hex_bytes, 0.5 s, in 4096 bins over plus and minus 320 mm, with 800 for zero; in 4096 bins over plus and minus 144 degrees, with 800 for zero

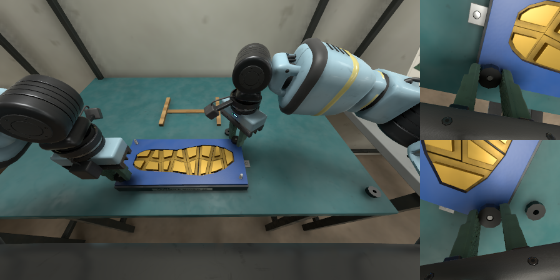R 80 333 269, 0 100 -1, -58 1 82, 26. L -229 333 151, 0 100 -1, 100 0 3, 26. Base. Head 0 52. Camera 389, 0 78 62, 100 0 0

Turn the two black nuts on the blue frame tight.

8037F98037FC800B60DA87FD8048018027FBB64DAA800800800800800
